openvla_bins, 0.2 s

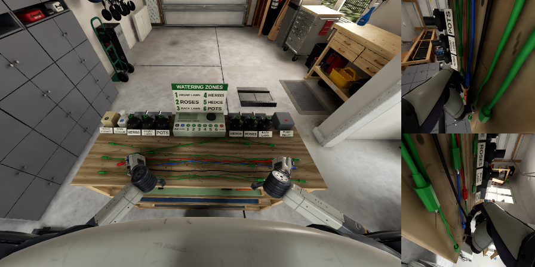R 412 176 636, 79 38 48, 2 -80 60, 1, tips 17 36 106, 21 60 109, 7 46 62, -10 44 55, -22 42 50. L -352 168 672, -79 36 50, -2 80 -60, 9, tips 17 -30 107, 18 -64 108, 6 -44 75, -10 -40 66, -21 -39 60. Base. Head 0 53. Camera 1523, 0 -60 -80

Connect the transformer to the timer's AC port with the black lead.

128 128 128 128 128 128 0 129 129 128 128 128 128 128 128 128 128 128 128 128 128 129 128 131 131 128 128 128 6 128 126 128 128 130 128 128 128 128 128 128 128 128 128 128 128 128 128 128 128
